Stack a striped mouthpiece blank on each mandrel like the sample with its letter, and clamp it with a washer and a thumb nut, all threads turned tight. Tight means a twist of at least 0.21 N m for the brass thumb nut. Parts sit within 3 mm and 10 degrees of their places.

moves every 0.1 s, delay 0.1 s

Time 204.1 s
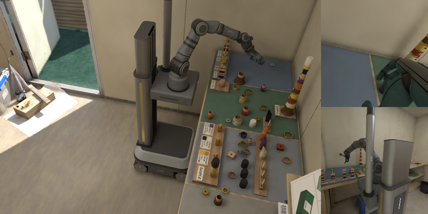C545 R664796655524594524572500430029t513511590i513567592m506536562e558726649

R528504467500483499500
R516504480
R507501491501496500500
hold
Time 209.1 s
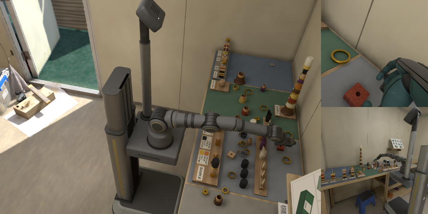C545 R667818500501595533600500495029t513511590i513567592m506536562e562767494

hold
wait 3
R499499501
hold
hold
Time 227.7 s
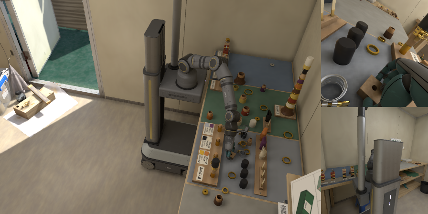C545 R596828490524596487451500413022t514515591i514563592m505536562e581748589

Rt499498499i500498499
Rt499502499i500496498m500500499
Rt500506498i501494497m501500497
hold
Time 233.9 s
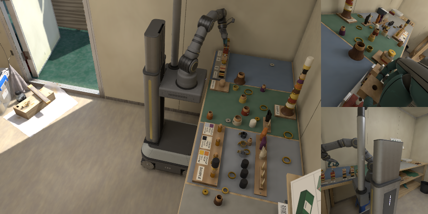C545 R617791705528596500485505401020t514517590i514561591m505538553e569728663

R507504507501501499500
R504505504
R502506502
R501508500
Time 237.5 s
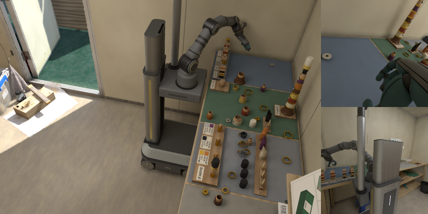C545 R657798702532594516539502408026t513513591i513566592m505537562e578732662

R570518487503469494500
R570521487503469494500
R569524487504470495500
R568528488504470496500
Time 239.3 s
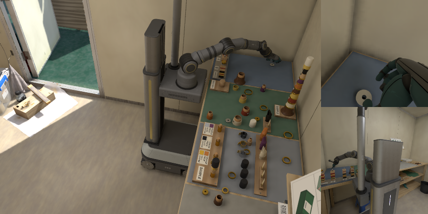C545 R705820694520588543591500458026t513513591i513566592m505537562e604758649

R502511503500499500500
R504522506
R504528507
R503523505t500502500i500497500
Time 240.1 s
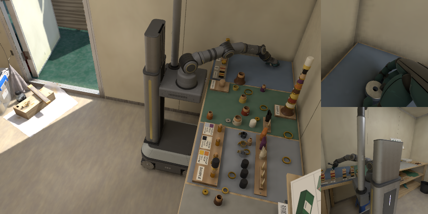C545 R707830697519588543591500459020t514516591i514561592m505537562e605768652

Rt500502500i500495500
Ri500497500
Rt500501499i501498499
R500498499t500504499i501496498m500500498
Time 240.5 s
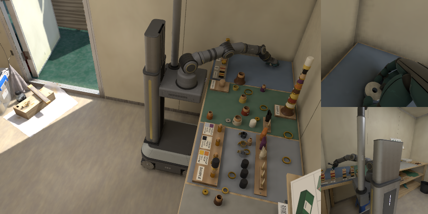C545 R707830697519588543591500459018t514517591i514557592m505537562e605768652

R500488499m500500497
R498475499t500502499i500498499
R490462500t500500499m500500497
R478455501e486452491
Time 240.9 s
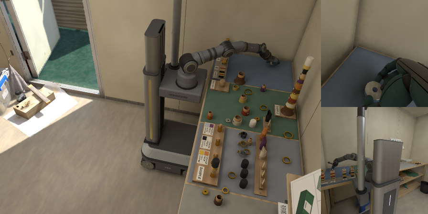C545 R707825697519588543591500459016t514519590i514557591m505537560e605765651

R462454502501501501500m500500497e476439490
R448457503501502501500e465434492
R438464503501502501500t500502500m500500498
R433469504501502501500t500503500i501497499m500500498
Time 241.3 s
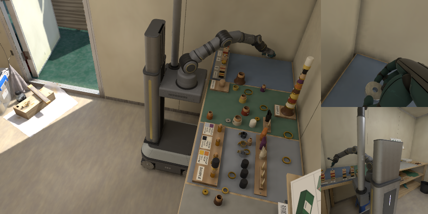C545 R692809698520588544591501458017t514518590i514557591m505537556e597745649

R431474503502502502500i501496498m500500498
R430477504502502502500t500503499i501495498
R429481504502502502500t500504498m500501498
R428483505501502501500
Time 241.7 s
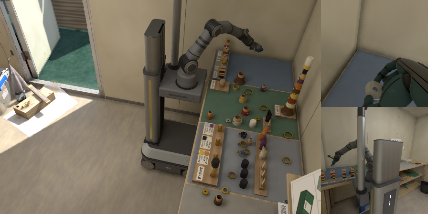C545 R667799700520587546590503456016t514519591i515557591m505537554e578726648

R428485504501502501500
R428486504501502502500t500503499
R430489504502502502500
R433491504502502502500
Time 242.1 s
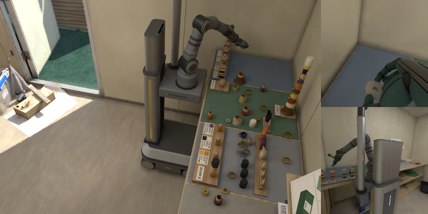C545 R641794702521586547588504453016t514520590i515558591m505538553e559717643

R444496503
R458499503
R476501502500501501500
hold
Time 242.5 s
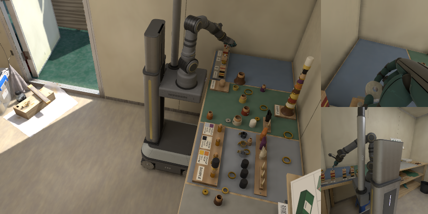C545 R622792704521585548587506452016t514520591i515558591m505538553e546714638

Rt500501499i500496499
Rt500499499i500497499m500500501
hold
Rm500499502
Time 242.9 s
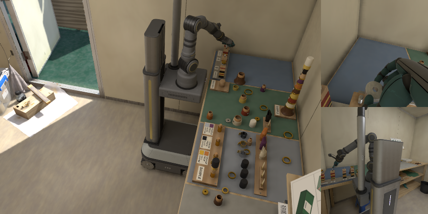C545 R620792704521586548587506451017t514519590i514558591m505538553e545714637

Ri500498500m500499502
Rt500502500i501497500
R501499499
hold
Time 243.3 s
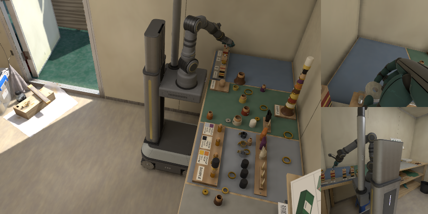C545 R621792704521586548587506451016t514519590i514558592m505537555e545714637

hold
hold
R500500504
R499500509
R499502512
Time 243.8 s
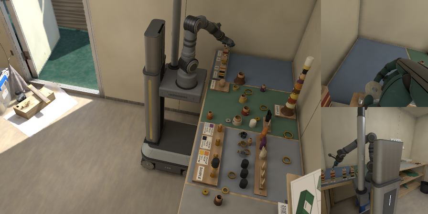C545 R621792704521586548587506451016t514519591i515558592m505537556e546714637

R499504511
R500505507
R500506503
R500506500
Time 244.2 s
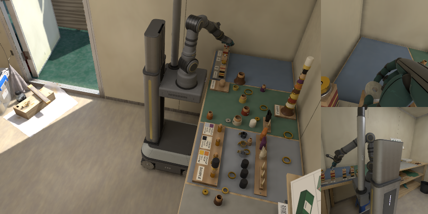C545 R620794708521586547587506451016t514519591i515558592m505537556e549715640

R500507499
hold
hold
hold
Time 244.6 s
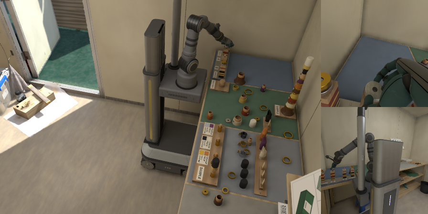C545 R620796709521586547587506451016t514519591i515558592m505537556e550715641

R501508498
R501514498
R501513498
Rt500502499i500496498
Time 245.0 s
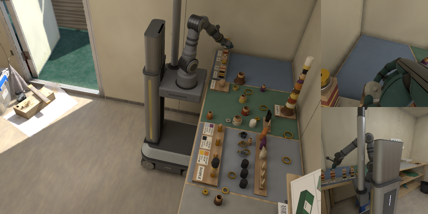C545 R620799709521586547587506451016t514519591i515557592m505537556e551715642

hold
hold
R500501499496500499500t499501499i500498499
R500502500493499497500t499500500i501500500
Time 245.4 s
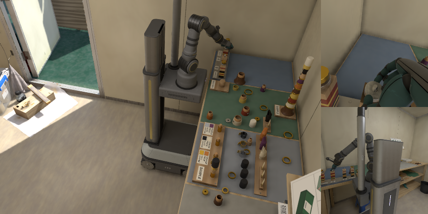C545 R620800709521586547587506451016t515519591i514557591m505537556e552715642

R500502500493499497500t499499500i500501500
Rt500498500i500502500
Rt500497500i500502500
Rt500497500i500503500
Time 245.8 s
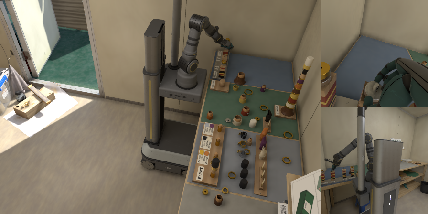C545 R620801709523588541588500452019t514517591i514559592m505537556e553716644

Rt499495500i499506500m500500503
Rt499497500m500500505
Rm500500505
R500495499
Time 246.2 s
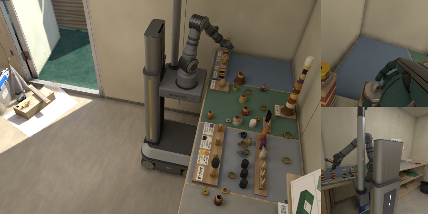C545 R620801709523588541588500452026t513513591i514565592m505537559e553716644

R500483498500501500500m500500502
R499474492500505501500
R498472483500512501500m500500501
R497476472499520501500
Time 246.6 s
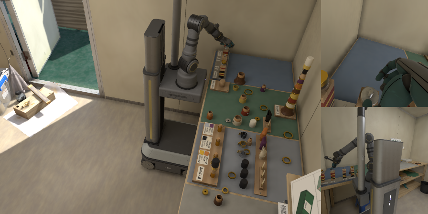C545 R620795707524588540586500448026t513513591i514565592m505537562e551715642

R496483464498526501500
R495488459498529502500
R495493455498530502500
R495495453499531502500
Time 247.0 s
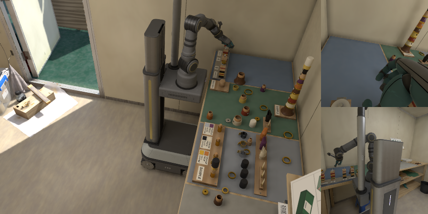C545 R618789694534589530565501424026t513513591i514565592m505537562e546714639

R495498451498531502500
R495500449498531502500
R495502446499531503500
R494503443499532503500
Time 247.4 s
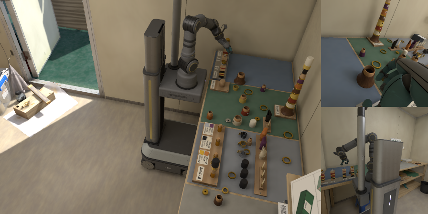C545 R616788676540591514532500405026t513513591i514565592m505537562e544714637

R493504440499532503500
R493506436499531503500
R493507432500530502500
R492509428500530502500
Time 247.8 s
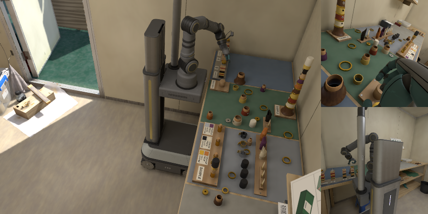C545 R614790653539592498492501400026t513513591i514565592m505537562e542714634

R492511426500528502500
R492512425500526503500
R492513424500523502500
R491514424500521502500
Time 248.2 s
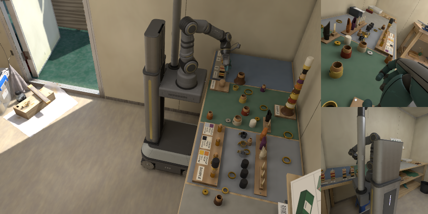C545 R610794626533593486458501409026t513513591i514565592m505537562e539714632

R491516424500518501500
R492518425500515501500
R492519425500512501500
R492521425500510501500
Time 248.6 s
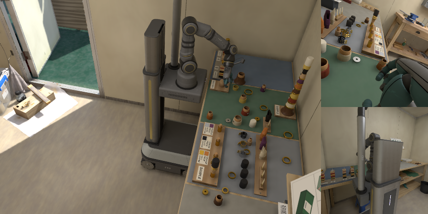C545 R606800598527594480439501421026t513513591i514565592m505537562e541714632

R492523426500508500500
R492526428499506500500
R493530431
R494532440499501500500
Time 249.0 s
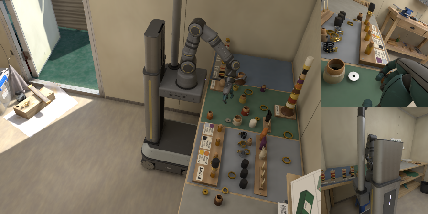C545 R603809572524594477431501428026t513513591i514565592m505537562e552715629

R496532456
R498526473
R500515488
hold
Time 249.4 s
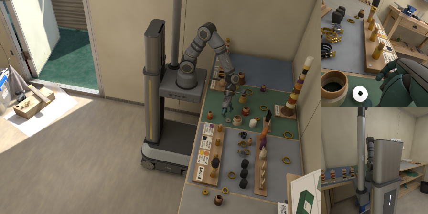C545 R601820557524594477430500428026t513513591i514565592m505537562e565719624

hold
hold
hold
R504512495
R506522492500501500500
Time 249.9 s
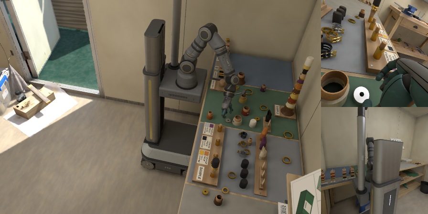C545 R601820556525594477431500428026t513513591i514565592m505537562e567719624

R506527491
R505523494t500503500i500497500
R503515497t500505500i500495500
R501507499i500495500
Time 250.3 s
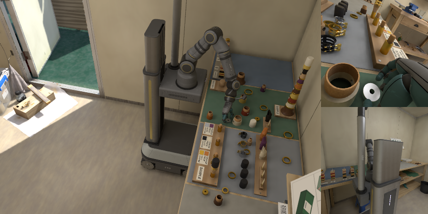C545 R603829554524594476430500429025t513513591i513565592m505537562e576724621

R501502500i501495500
Ri501495500
Rt500502500i500495500
R500501499t501500500i500499500
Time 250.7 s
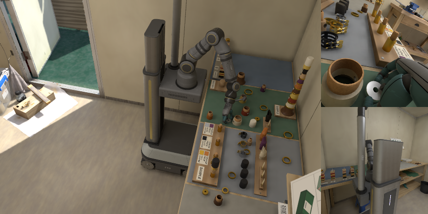C545 R603830554524594476430500429018t514517591i514559592m505537562e577725621

Rt500501499i500498499
R500499500t500503499i501496498m500500498
R500487500t500505499i501495498m500500497
R500473503500499500500
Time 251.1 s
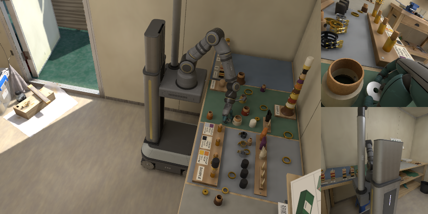C545 R603830554524594476430500429017t514518590i514557591m505537562e577725621

R501459513500498500500t500505499i500495499m500500497
R502452526500495499500t500504499i500496499m500500497
R502459532500494499500t501502501i500498502m500500504
R501477522t501503501i500498502m500500505
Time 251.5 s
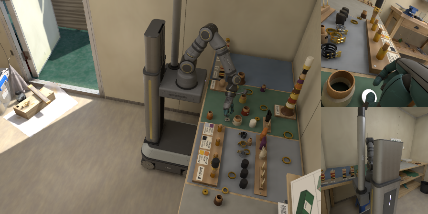C545 R604818558525594477432500427007t514524589i515550589m505537558e565718625

R500493510t500503501i500498502
Rt500504501i500496501
Rt500504500i501495500
Rt500504500i501495500
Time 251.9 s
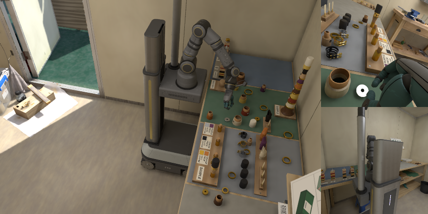C545 R604812564527594478435501424003t515527590i515548592m505537562e558716627

Rt500504500i501496500
R500499499t500497500i499508500
R498498496500501500500t500490501i498514500
R494500492500503500500t499485500i497518499
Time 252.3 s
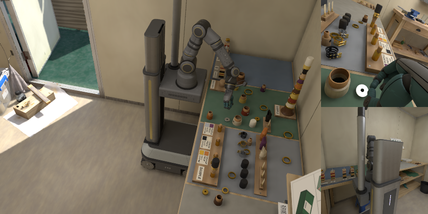C545 R604812564527594478435501424000t515530591i516545592m505537563e558716627

R490509488500504501500t499487500i498515499
R489518486500504501500t499491501
R491523488500503501500t499495500
R494521492
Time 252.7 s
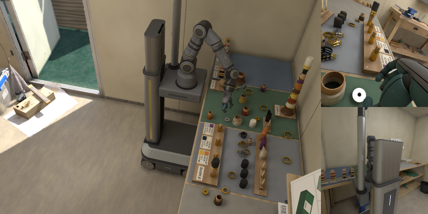C545 R601814560525594477432500427023t514515591i513564591m505537563e560717626

R497513497500501500500
hold
hold
hold
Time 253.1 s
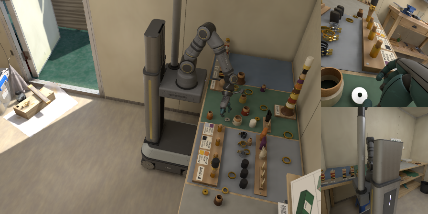C545 R599820558525594476430500428026t513513591i513566591m505537563e565718624

R505512496
R509523492
R509528491
R506524493t500503500i500498501
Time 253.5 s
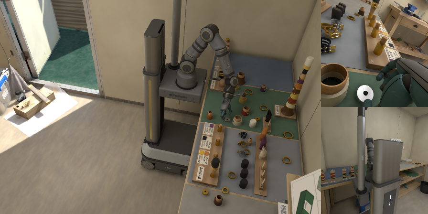C545 R601825557524594476430500428026t513513591i513566591m505537563e569720623

R503515497t500505500i500495501
R501508499
R501502500i501495500
Ri501495500
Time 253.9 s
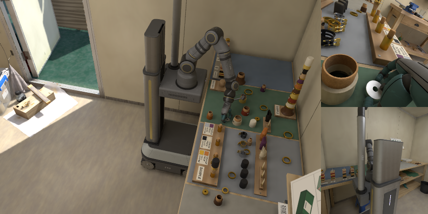C545 R602830556525594476430500428020t513517591i514562592m505537563e576724622

Rt500501500i500495500
Rt500499500i500499500
Rt500500499i500498499m500500499
R500499499t500503499i501496498m500500497
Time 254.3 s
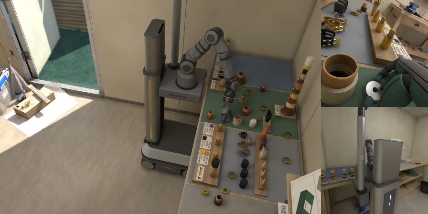C545 R602830556525594476430500428018t514517590i514558592m505537563e576724622

R500488500t500505499i501495498
R500473502m500500497
R501459512500498500500i500497500m500500497
R502452525500495500500t500503500i500497500
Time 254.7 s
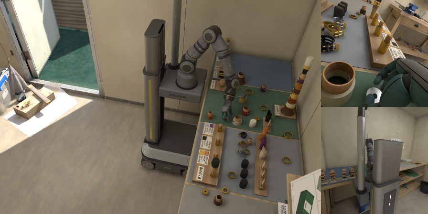C545 R602824556525594476430500428012t514521589i515554590m505537559e573722622

R503454541500492499500t501502501i500498502m500500504
R502470534t501503501i500497502
R501487518t501504501i500497502
R501498504501499501500t500504500i500495500
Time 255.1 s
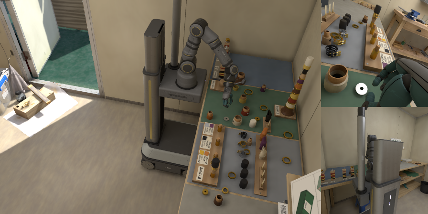C545 R603810568528593478436501423007t515524590i515551592m505537562e554715628

Rt500504500i501495500
Rt500503500i501495500
Rt500503500i501495499
Rt500503500i500496499
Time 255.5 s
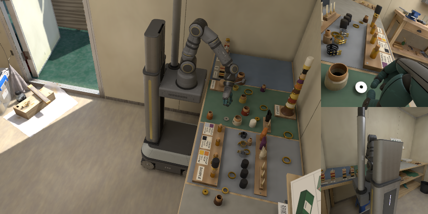C545 R603810569527594479436501423000t515529591i516545592m505537562e553715628

R500500498t500498500i499508500
R497499494500502500500t499491500i498515500
R494501488500504500500t499486500i498519500
R490511481500505500500t499487501i498515500
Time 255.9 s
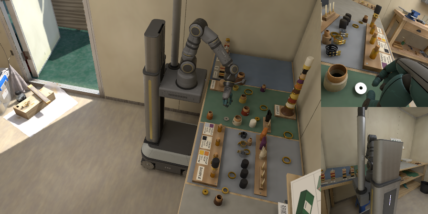C545 R602810567527594478435501424008t514525591i515554592m505537562e553715628

R488521478500505501500t499490501
R490527483500504501500t499495500
R494524489499503500500
R498516495499502500500
